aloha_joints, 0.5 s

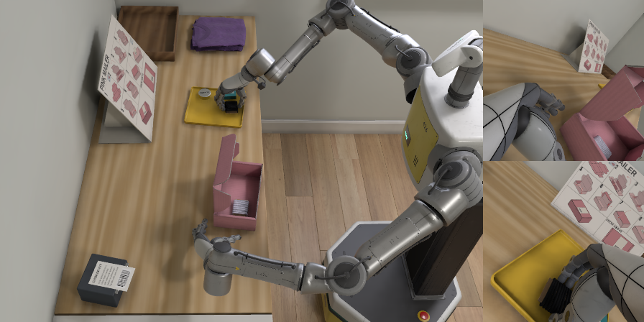R joints 55 77 -81 102 45 -36 61, 674 -429 802, 0 0 -100, 100 4 0, 48, tips 13 18 134, 25 82 135, 7 82 135, -11 81 132. L joints 54 40 -41 56 124 -68 2, 719 165 843, -50 -76 -41, -86 48 16, 103, tips 9 8 134, 25 -111 135, 6 -111 135, -12 -111 132. Torso joints 660. Base. Camera 727 1115 2292, -4 -65 -76, -100 3 3
[0.937, 0.703, -0.713, 0.973, 2.173, -1.179, 0.037, 0.99, 0.009, 0.008, 0.134, 0.025, -0.111, 0.135, 0.006, -0.111, 0.135, -0.012, -0.111, 0.132, 0.963, 1.348, -1.411, 1.779, 0.794, -0.630, 1.065, 0.46, 0.013, 0.018, 0.134, 0.025, 0.082, 0.135, 0.007, 0.082, 0.135, -0.011, 0.081, 0.132, 0.660, 0.000, 0.000, 0.000]

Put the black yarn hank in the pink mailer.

[0.937, 0.703, -0.713, 0.973, 2.173, -1.178, 0.037, 0.99, 0.009, 0.008, 0.134, 0.025, -0.110, 0.135, 0.006, -0.111, 0.135, -0.012, -0.111, 0.132, 1.018, 1.393, -1.402, 1.828, 0.873, -0.671, 1.023, 0.28, 0.013, 0.030, 0.132, 0.025, 0.074, 0.134, 0.007, 0.078, 0.134, -0.011, 0.079, 0.131, 0.660, 0.000, 0.000, 0.000]
